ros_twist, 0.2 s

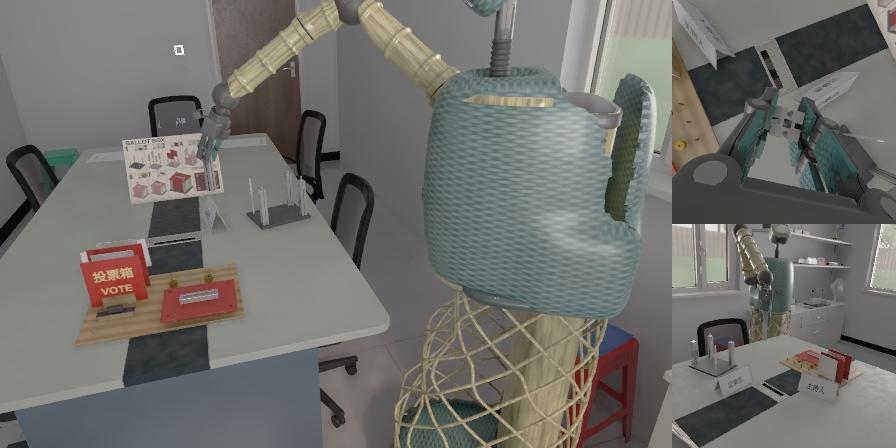R 966 -279 343, 48 -6 -88, -15 -99 -1, 24. Base. Camera 115 1123 780, 25 -88 -41, -97 -26 -3

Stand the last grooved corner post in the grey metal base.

twist: {linear: {x: -0.021, y: -0.263, z: 0.002}, angular: {x: 0.03, y: -0.01, z: -0.62}}
gripper: {position: 0.000}
cmd_vel: {linear: {x: 0.000, y: 0.000}, angular: {z: 0.00}}
